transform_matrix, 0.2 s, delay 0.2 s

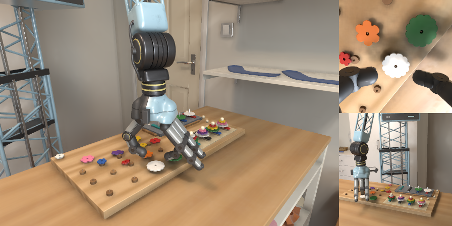R 694 -252 63, -1 0 -100, 100 4 -1, 50, tips 0 -38 159, 30 120 161, 0 35 161, -30 123 159. Camera 895 -757 373, -28 90 -32, 95 30 -1
matrix: -0.038 0.999 -0.009 0.694 0.999 0.038 0.002 -0.252 0.003 -0.009 -1.000 0.063; gripper: 0.050; thumb: 0.000 -0.038 0.159; index: 0.030 0.120 0.161; middle: 0.000 0.035 0.161; ring: -0.030 0.123 0.159

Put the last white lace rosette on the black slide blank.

matrix: -0.037 0.999 -0.007 0.694 0.999 0.037 0.000 -0.252 0.000 -0.007 -1.000 0.062; index: 0.030 0.122 0.159; ring: -0.030 0.125 0.157
